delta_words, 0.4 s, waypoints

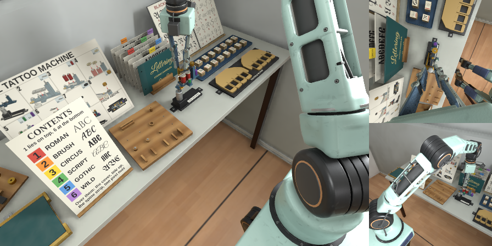R -39 484 696, 0 100 0, 96 0 -27, 22. Base. Camera 682, -4 76 65, 100 5 0

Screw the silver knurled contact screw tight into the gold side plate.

R right 0 close 21 B500500500
